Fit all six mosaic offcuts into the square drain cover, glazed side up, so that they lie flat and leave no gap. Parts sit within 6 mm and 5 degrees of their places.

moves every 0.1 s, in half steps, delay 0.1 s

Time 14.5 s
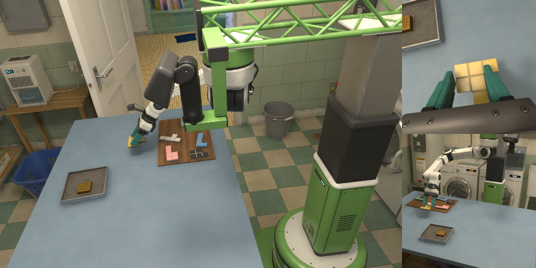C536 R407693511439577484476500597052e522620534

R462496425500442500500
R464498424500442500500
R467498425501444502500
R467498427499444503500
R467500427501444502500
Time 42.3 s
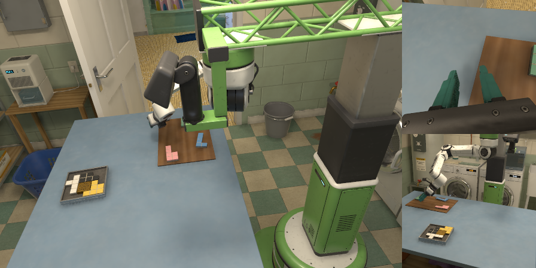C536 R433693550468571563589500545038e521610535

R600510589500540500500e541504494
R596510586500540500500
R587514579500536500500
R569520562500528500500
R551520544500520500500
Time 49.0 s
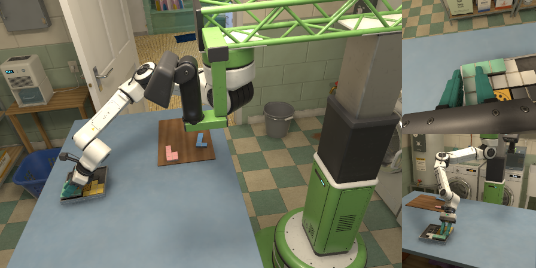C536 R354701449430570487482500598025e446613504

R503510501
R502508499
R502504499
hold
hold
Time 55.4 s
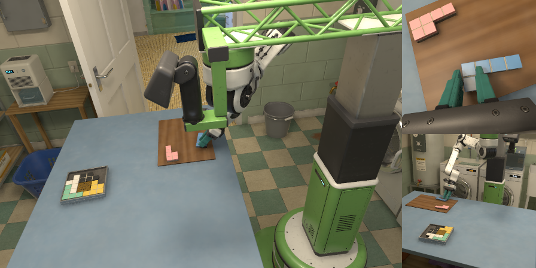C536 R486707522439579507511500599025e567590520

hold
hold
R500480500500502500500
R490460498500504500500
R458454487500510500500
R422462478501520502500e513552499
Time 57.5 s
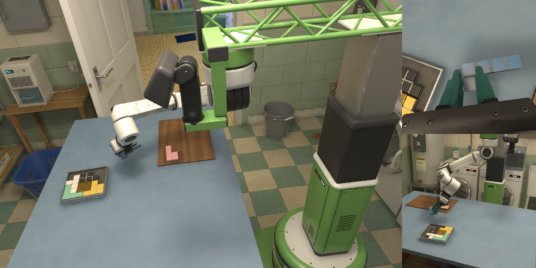C536 R394694495465579550581499559025e479638520

R391500463500528500500e340426432
R391500463500530500500e357446412
R393502462501530502500e378476395
R398504464501526502500
R404510466500524500500
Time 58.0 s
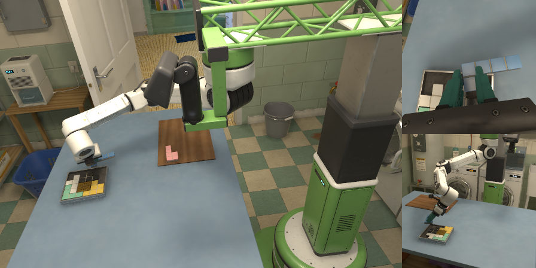C536 R364695485479579558594499534025e444626497

R419514471500522500500
R433514474501518502500
R447516481501514502500
R464522487500510500500
R482524494
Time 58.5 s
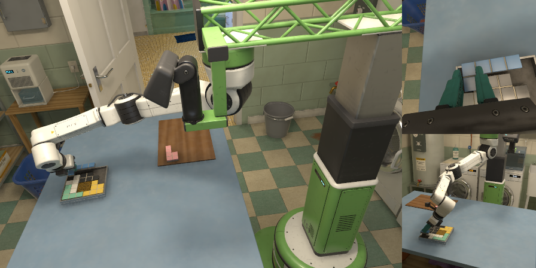C536 R347699479490579560598499518025e429626468

R496516500501500502500
hold
hold
R505498502
hold
R504498500
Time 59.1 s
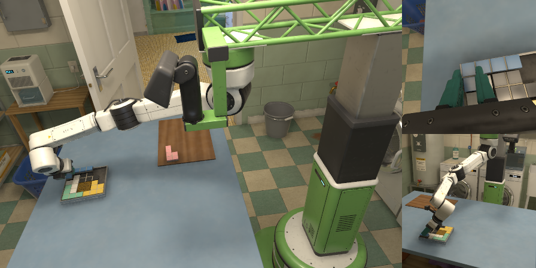C536 R345701479489579560598500518025e429627465

R504500500
R504504500499498498500
R504506500
R504506500
R506504500
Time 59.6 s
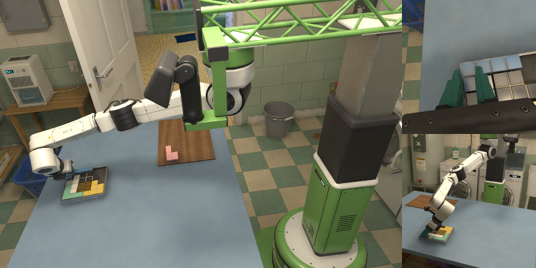C536 R345703479489579560598499519025e428627463

R506506500
R507506501
R505502502
hold
R505498502
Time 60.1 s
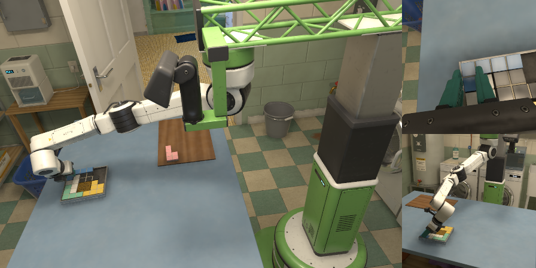C536 R345704479489579560598499519025e428627462

hold
R505498502501500502510
R505498502501500502507
hold
R505498502500500500500
hold
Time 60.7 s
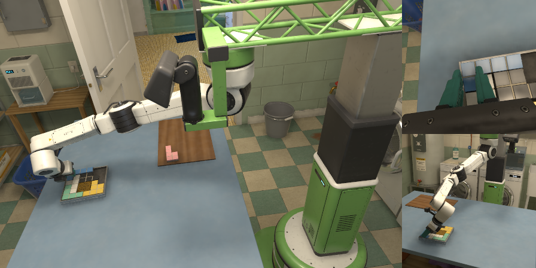C536 R345704479489579560598499519031e428628463

hold
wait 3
R507494501
R512478502
R519458505498500501532
R545456514496502502500e517478577
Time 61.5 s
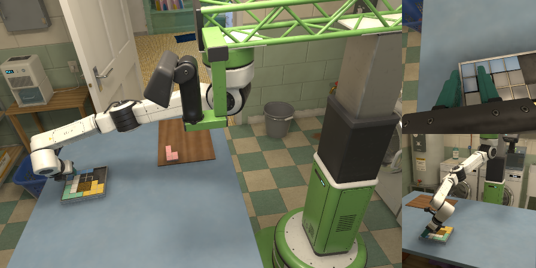C536 R346702479489579560598499519032e430626469

R568464522496502500500e526468593
R587472527495502498500e536472598
R606478530493502499500e552482604
R619484537492502497500
R625488539490502498500
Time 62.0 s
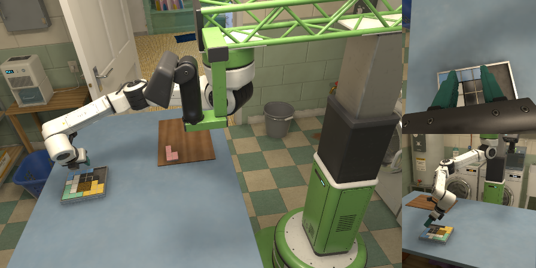C536 R367694485489582556598500518049e443620498

R624492537490502498500
R624496537492502497500
R624498537493502499500
R626500537493502499500
R624502537490502498500
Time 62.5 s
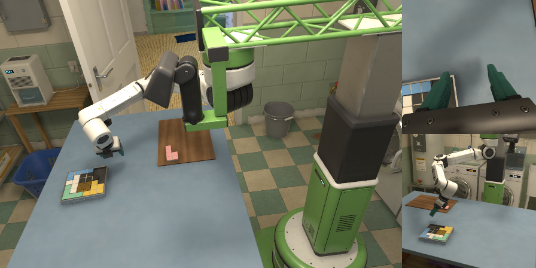C536 R399693495490586550598501517064e468619521

R624504537490502498500
R624506537492502497500
R624510537492502497500
R621512536493502499500
R617514536493502499500
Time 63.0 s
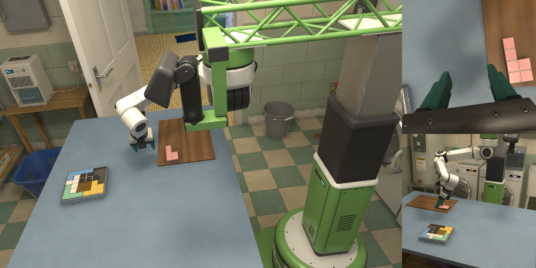C536 R431695504493590543599500516064e499617533

R603518529493502499500
R579522523493502499500
R552522515
R525512507
hold
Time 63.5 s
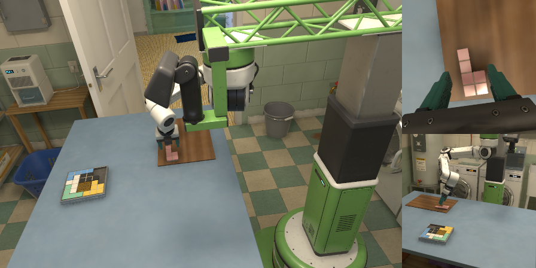C536 R452700510494592539599501515064e519616535

hold
R503500501
hold
hold
R503500503
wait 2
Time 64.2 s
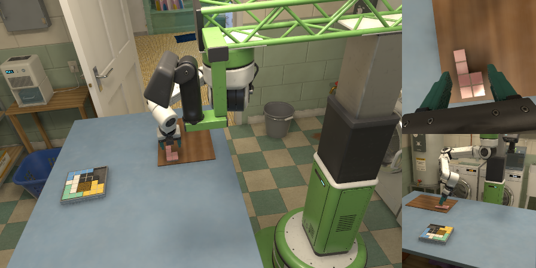C536 R452700511494592539599500515064e519616535

hold
R499516498
R497534497
R497538497
R499530498500500500460
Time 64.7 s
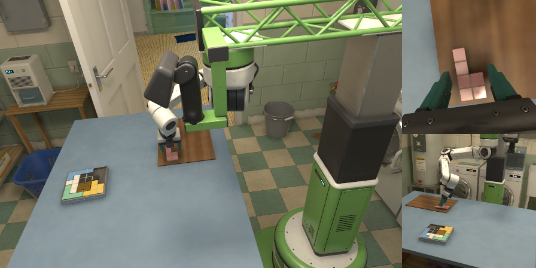C536 R452704510494592539599500515064e518618534

R502518499500500500460
R503508501500500500460
hold
hold
R502500499500500500460
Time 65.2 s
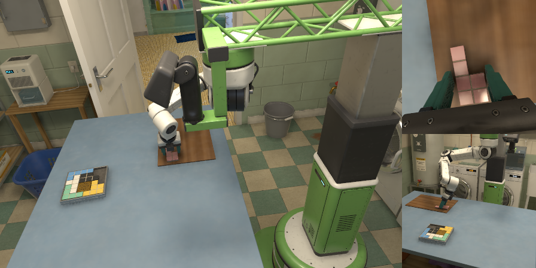C536 R452708510494592539599500515052e517621534

R502500499500500500490
R502500499500500500490
R502500499500500500490
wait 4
R500478500500498500500
R497458497500494500500
R482454494500478500500
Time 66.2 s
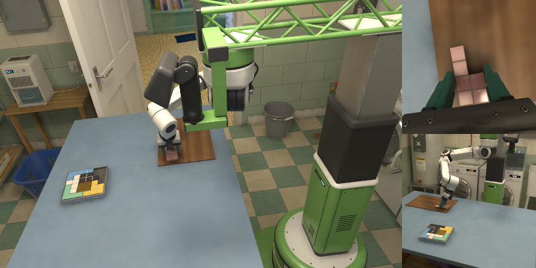C536 R451704510493592539599500517052e517618534

R465464489500460500500
R454474484500450500500
R453482481500448500500
R453486481500446500500
R451488481498446501500
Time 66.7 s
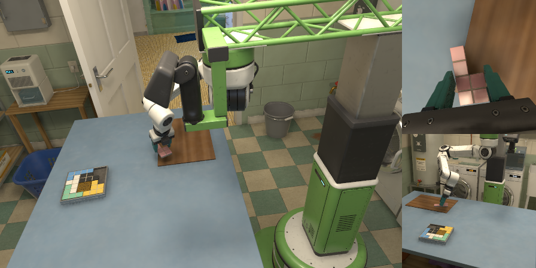C536 R439697506478592533583499556052e511609536

R453490481498446501500
R453490481501446502500e465468499
R454492478501446502500
R454492478498446501500
R455494480498446501500
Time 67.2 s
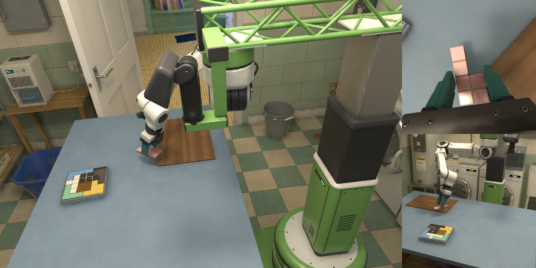C536 R426695500465592518546500589052e504600535

R455494480500446500500
R456494477500446500500
R458496476500446500500
R458496476498446501500
R458496478498446501500
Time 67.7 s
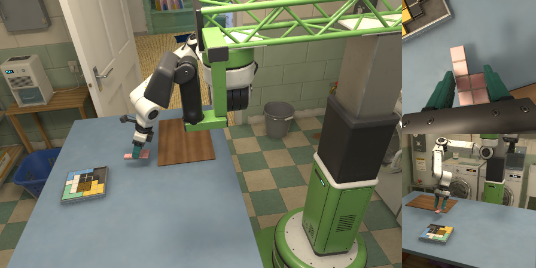C536 R414694494461592499498500600052e495593534

R458496478500446500500
R458498478500446500500
R458498478498446501500
R460498478499446503500
R460498478501444502500
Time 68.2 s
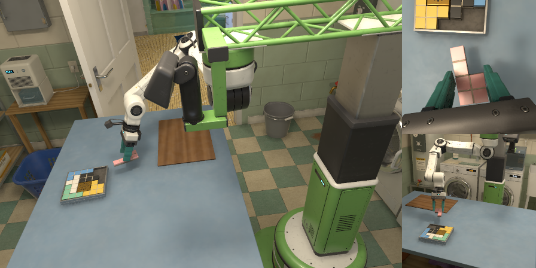C536 R402694489466592480451500587052e488598532

R461500479500444500500
R461502479498446501500
R463502479499446503500
R464502480501446502500
R464502480501446502500
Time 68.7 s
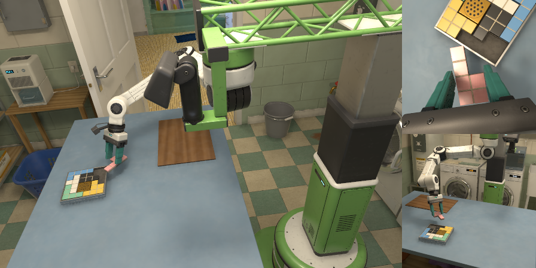C536 R391694484480592466415500553052e478611528

R462504481500446500500
R463506483500446500500
R463508483501446502500
R464510482501448502500
R468512485503452501500
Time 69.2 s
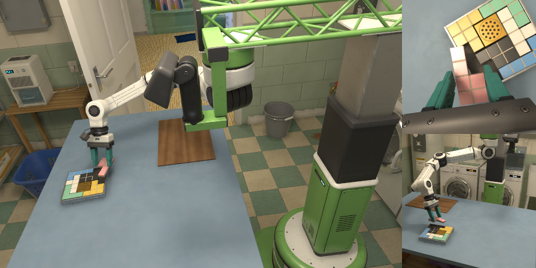C536 R381697479498592460400500506052e461618517

R473516487500458500500
R483520490500472500500
R491522495501484502500
R497516499
hold
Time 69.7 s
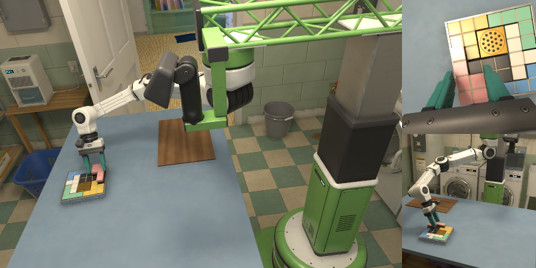C536 R376702477507592461401500483052e452622508

R502498499500500500500
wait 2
R504498500500498500500
R505500502
R503504503
R503506501
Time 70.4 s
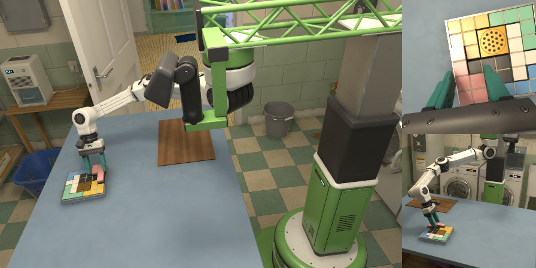C536 R376702477507592461402500482052e452622508

R504506498
R504506498
R503508501
R502508499
hold
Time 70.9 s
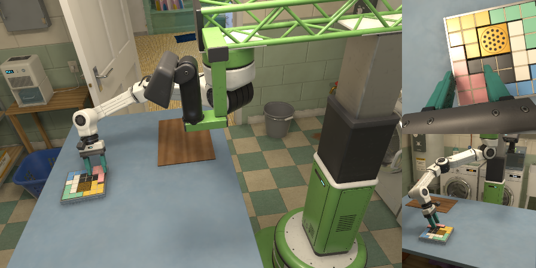C536 R376704477507592461402500482052e452623507

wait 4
R504496498
hold
hold
hold
R502498499500500500510
R502498499500500500506
hold
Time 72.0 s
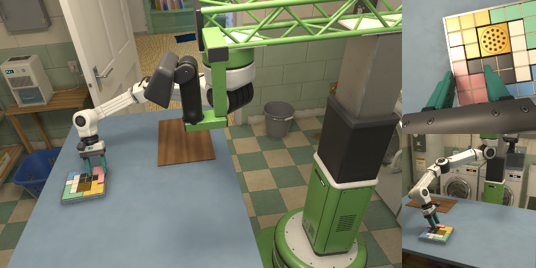C536 R376704477507592461402500482052e451624507

hold
hold
hold
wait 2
R504476500
R500452500500502500536
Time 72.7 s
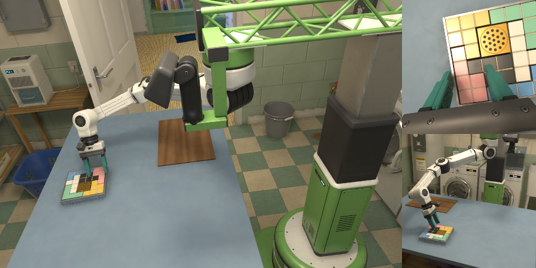C536 R376704477507592461402500482058e452623507

R486422497500512500500
R474406494500524500500
R465400493500530500500
R463408494500532500500
R471430493500526500500
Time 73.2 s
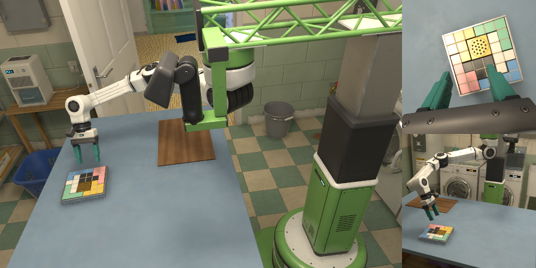C536 R370682476500592461400500499071e451610510

R480452493500520500500
R490476496
R497490499498504501500
hold
hold
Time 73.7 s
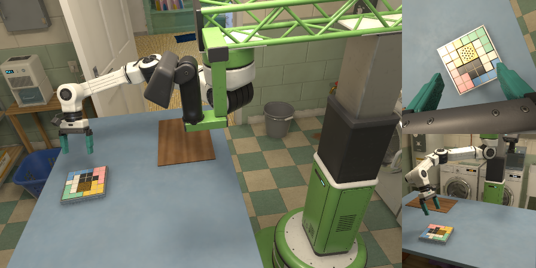C536 R365674475495592461401500512094e451607510

hold
hold
hold
hold
hold
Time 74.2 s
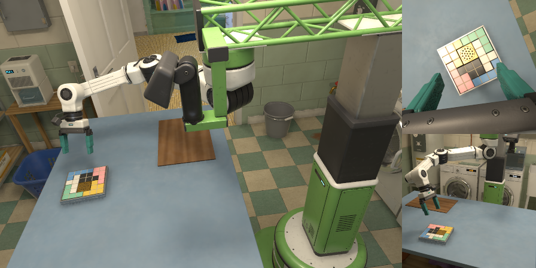C536 R365674475495592460401500512094e451607510

hold
hold
hold
hold
hold
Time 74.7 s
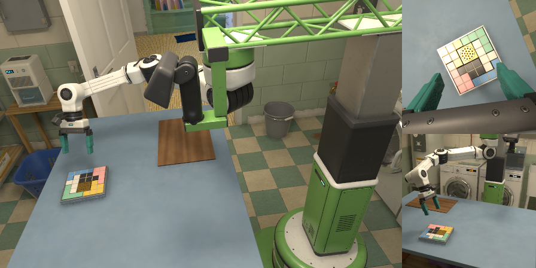C536 R365674475495592460401500512094e451607510

done
